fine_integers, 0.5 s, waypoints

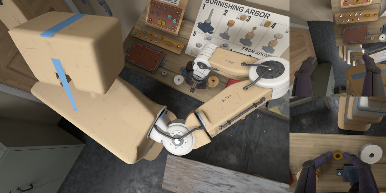R 329 -233 18, 0 0 -100, -6 100 0, 27, tips 0 -22 146, 0 22 147. L 309 268 359, 0 0 -100, 0 -100 0, 126, tips 0 75 146, 0 -74 147. Base. Camera -3 -257 848, 16 26 -95, 53 -84 -14
32914,-23328,1750,-882,31401,47,2702,0,-2208,14636,0,2154,14685,30910,26827,35857,31403,4,-33,12610,0,7456,14601,0,-7407,14653,0,0,0

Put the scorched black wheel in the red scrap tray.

32914,-23328,3150,-885,31401,28,3190,0,-2490,14646,0,2543,14601,30988,26767,35837,31401,5,-14,12610,0,7456,14601,0,-7407,14654,33,-33,10
